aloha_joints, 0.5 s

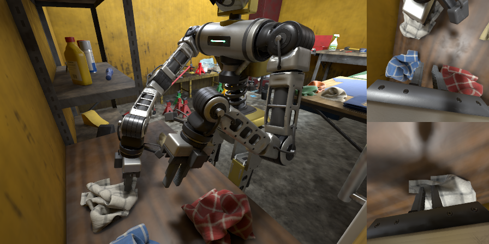R joints 56 -13 -71 45 35 -77 69, 522 75 838, 25 -4 -97, 22 98 1, 15. L joints 11 15 -1 121 22 -106 104, 438 234 946, 41 -12 -90, -91 -5 -41, 22. Torso joints 484. Base. Camera 572 517 1269, -46 -76 -46, -85 52 -2
[0.198, 0.262, -0.020, 2.118, 0.388, -1.845, 1.819, 0.20, 0.984, -0.224, -1.235, 0.778, 0.618, -1.352, 1.200, 0.14, 0.484, 0.000, 0.000, 0.000]

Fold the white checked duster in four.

[0.199, 0.262, -0.020, 2.117, 0.388, -1.845, 1.819, 0.20, 0.983, -0.227, -1.235, 0.766, 0.618, -1.347, 1.194, 0.09, 0.484, 0.000, 0.000, 0.000]
